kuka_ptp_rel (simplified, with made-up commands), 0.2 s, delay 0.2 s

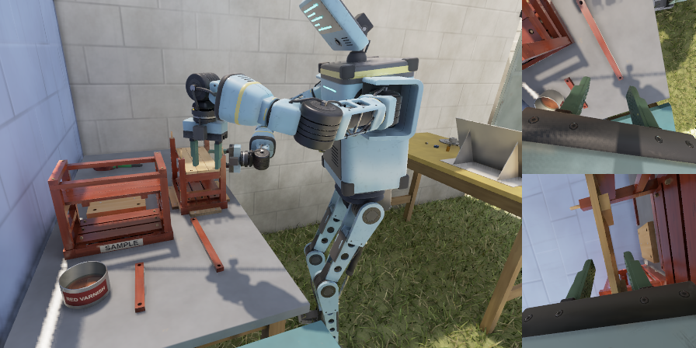R joints 70 18 -103 94 -31 -86 18, 555 -52 984, 100 -4 0, 0 0 -100, 45. L joints 96 46 -75 78 85 -102 -77, 531 343 1105, 0 1 -100, -95 31 0, 56. Torso joints 514. Base. Camera 438 1159 1402, -7 -93 -37, -100 6 4

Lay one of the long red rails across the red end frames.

R: PTP_REL {A1 -0.02, A2 0.16, A3 -1.39, A4 2.58, A5 -0.29, A6 -2.78, A7 -0.18}
L: PTP_REL {A1 0.01, A2 -0.03, A3 0.00, A4 -0.07, A5 -0.01, A6 0.00, A7 -0.03}
